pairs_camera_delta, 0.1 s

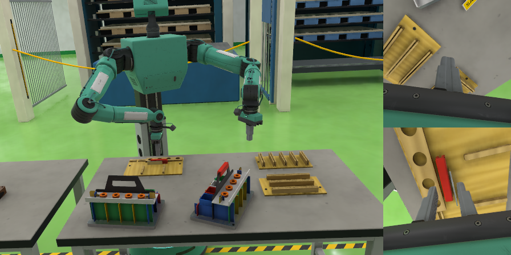R -177 133 1820, 5 94 33, -6 33 -94, 31. L 262 46 1541, 3 94 34, -55 -27 79, 0. Base. Camera 815, -5 -94 -34

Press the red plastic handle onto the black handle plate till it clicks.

R: position x=+0 y=+1 z=+3 rotation rx=+0.0 ry=-0.5 rz=-0.2 | L: position x=+0 y=+0 z=+0 | base forward=+0 left=+0 turn_left=+0.0
